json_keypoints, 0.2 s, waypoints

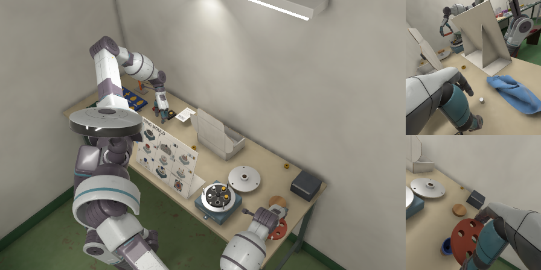R 698 -126 961, 0 1 -100, 71 71 0, 119, tips 21 -11 152, 30 129 154, 6 128 155. L 169 726 881, -21 -9 -97, -47 88 2, 36, tips 22 -18 153, 22 -96 154, 8 -54 93. Base. Camera 388 -939 2440, 2 69 -72, 100 -7 -4
{"right": {"points": [698.0, -126.9, 1080.5, 648.9, -175.4, 960.3, 747.0, -76.9, 960.8], "thumb": [21.2, -11.4, 151.8], "index": [30.0, 128.6, 153.6], "middle": [5.9, 128.1, 155.0]}, "left": {"points": [194.2, 737.6, 997.5, 156.1, 751.1, 881.0, 182.7, 701.5, 880.2], "thumb": [21.7, -18.4, 153.2], "index": [21.7, -96.0, 154.4], "middle": [8.5, -54.2, 92.7]}, "base": [0.0, 0.0, 0.000]}

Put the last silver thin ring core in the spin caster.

{"right": {"points": [696.9, -126.6, 1080.8, 652.8, -170.2, 960.6, 740.9, -81.7, 961.0], "thumb": [19.8, -3.5, 152.8], "index": [29.5, 117.8, 156.5], "middle": [5.3, 122.9, 155.4]}, "left": {"points": [181.3, 708.7, 996.4, 158.1, 722.5, 877.4, 177.1, 683.2, 877.2], "thumb": [21.7, -27.4, 153.2], "index": [22.7, -86.0, 154.4], "middle": [8.5, -54.1, 92.5]}, "base": [-0.2, 0.0, 0.000]}
